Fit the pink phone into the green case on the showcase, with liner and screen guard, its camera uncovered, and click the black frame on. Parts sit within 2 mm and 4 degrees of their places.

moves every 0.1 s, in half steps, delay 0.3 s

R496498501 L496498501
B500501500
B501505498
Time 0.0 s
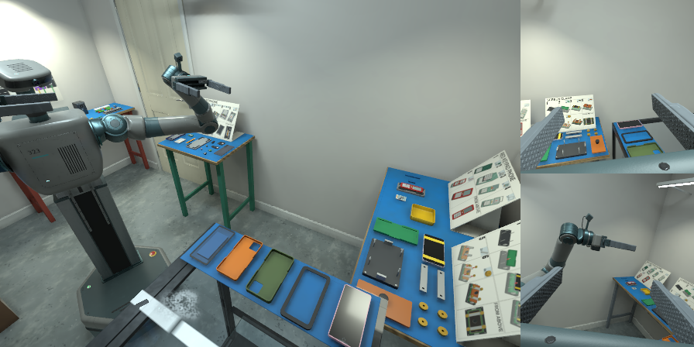C533 R347552432585507552552496415128e284613345 L460559471574507433434487426128e427622563

B503510496
B505515495
B506520494
B507526491
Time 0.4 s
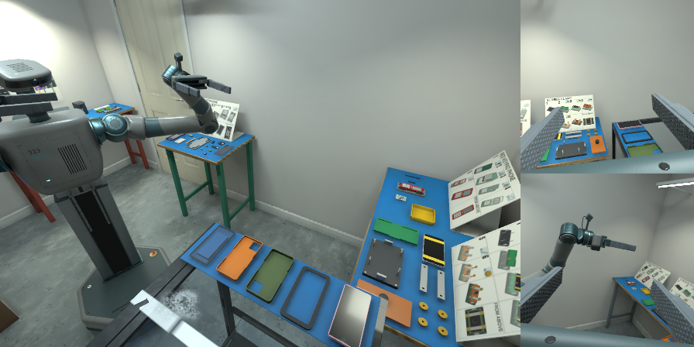C533 R348552432586507551552496414128e284613345 L460559471574507433434487426128e427622563

B508530489
B510534488
B511538487
B512543485
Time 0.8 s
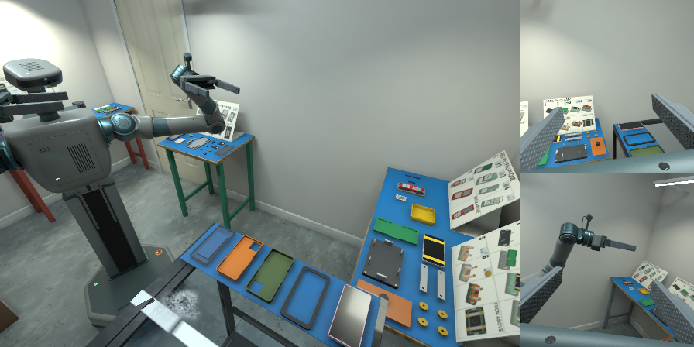C533 R356552434587507549550496413128e290613348 L469559471572507431432487428128e437622563

B513547484
B515550483
B516553482
B517556480
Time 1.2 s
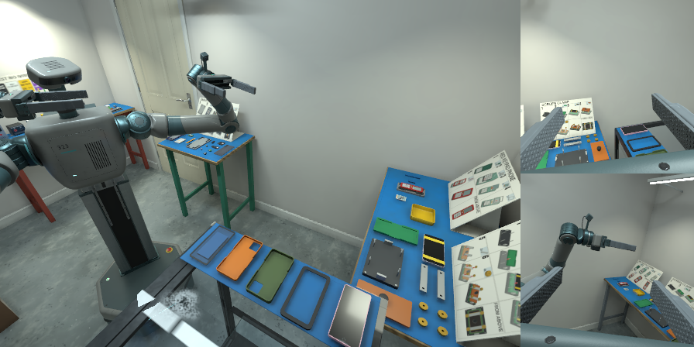C533 R370552437589507546546496411128e299613354 L485559469569507428429487430128e455622563

B517560479
B518562478
B519564478
B520566477
